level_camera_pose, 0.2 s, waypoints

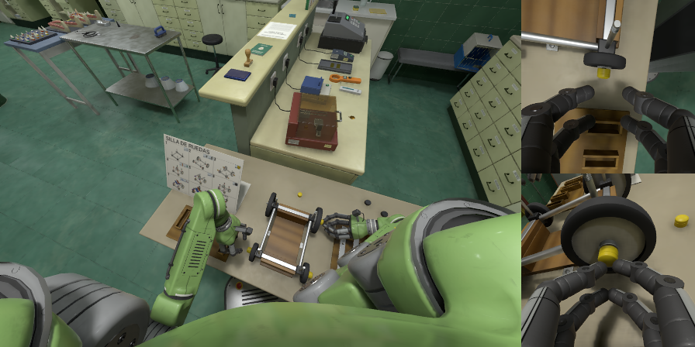R 280 743 230, -85 50 18, 34 26 90, 5, tips 16 -8 146, 18 13 147, -18 6 147, -18 -6 147. L -87 672 147, 20 97 -17, -28 -11 -96, 29, tips 18 22 146, 18 -23 147, -18 -22 146, -18 23 147. Base. Head -8 56. Camera 795, 0 83 56, 100 0 0
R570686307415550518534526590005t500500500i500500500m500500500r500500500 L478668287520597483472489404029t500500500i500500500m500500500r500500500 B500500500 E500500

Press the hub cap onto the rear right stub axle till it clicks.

R566686309415549518535526590000t502506498i500490497m500491496r500509496 L478668287520596483472489404029r500500501
